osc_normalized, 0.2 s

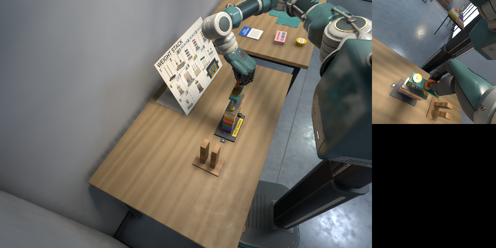R 285 -233 299, 0 0 -100, -97 25 0, 0, tips 15 42 123, 23 51 125, 7 52 125, -9 40 63, -21 38 54. Base. Camera 338 371 868, 15 -55 -82, -98 -21 -4

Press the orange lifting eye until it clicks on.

[0.002, 0.000, -0.005, 0.001, 0.002, -0.042, 1.00, 0.000, 0.000, 0.000, 0.000, 0.000, 0.000, 0.000, 0.000, 0.000, 0.000, 0.000, 0.000, 0.000, 0.000, 0.000, 0.000, 0.000, 0.000]
